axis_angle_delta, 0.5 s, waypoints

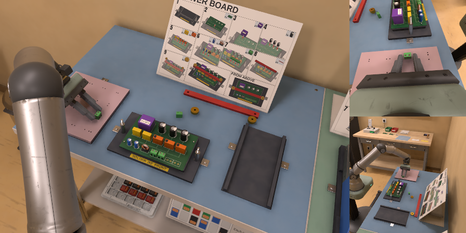R 489 243 18, 2 -78 -62, -100 -2 0, 28. Base. Camera -12 -209 760, 61 22 -76, 40 -91 6

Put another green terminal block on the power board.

position: 0.0 0.0 1.9; rotation: -0.52 -0.42 0.74 0.7
base: 0.0 0.1 0.0
